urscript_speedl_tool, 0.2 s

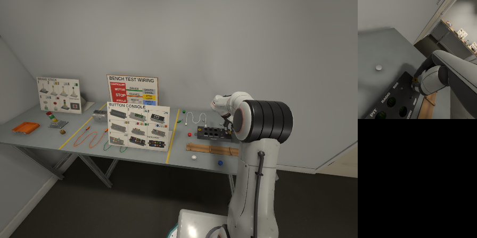R 364 651 611, 2 100 0, 100 -2 4, 7, tips 19 46 177, 24 84 178, 10 64 98, -14 59 89, -31 57 80. Base. Head 8 41. Camera 1578, 0 66 75, 100 0 0

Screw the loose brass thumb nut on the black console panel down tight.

speedl(in_tool([0.000, 0.000, 0.000, 0.00, 0.00, 0.00]), a=5)
rq_move(255)
set_thumb([-0.014, -0.066, 0.016])
set_index([-0.014, 0.062, 0.015])
set_middle([0.000, 0.000, 0.000])
set_ring([0.000, 0.000, 0.000])
set_little([0.000, 0.000, 0.000])
set_base([0.000, 0.000, 0.00])
set_head([0.00, 0.00])
